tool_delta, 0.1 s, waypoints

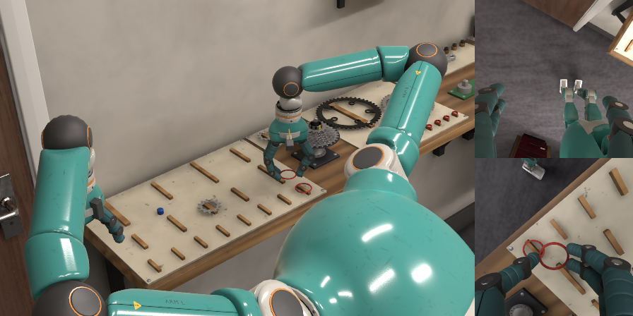R 72 1001 1515, -2 100 0, -100 -2 -3, 34, tips 0 -27 145, 12 24 146, -12 23 147. L -280 808 980, 0 100 0, 50 0 87, 126, tips 0 75 145, 12 -74 147, -12 -74 147. Base. Camera 1913, -3 53 85, 100 5 0

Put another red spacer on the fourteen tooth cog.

R442472455500500500484t500505499i500496499m500496499 L500500500 B500500500
